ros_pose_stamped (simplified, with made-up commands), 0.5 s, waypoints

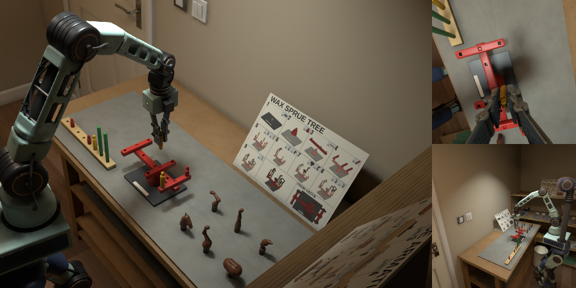R 481 134 194, 1 0 -100, 99 15 1, 14. Base. Camera -68 -945 1164, 45 63 -63, 85 -53 8
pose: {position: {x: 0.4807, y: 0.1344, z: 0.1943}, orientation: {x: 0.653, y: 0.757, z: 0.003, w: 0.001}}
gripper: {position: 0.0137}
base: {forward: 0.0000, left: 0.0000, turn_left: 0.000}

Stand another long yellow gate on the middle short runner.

pose: {position: {x: 0.5036, y: 0.0930, z: 0.1768}, orientation: {x: 0.653, y: 0.757, z: 0.002, w: 0.004}}
gripper: {position: 0.0000}
base: {forward: 0.0000, left: 0.0003, turn_left: 0.000}
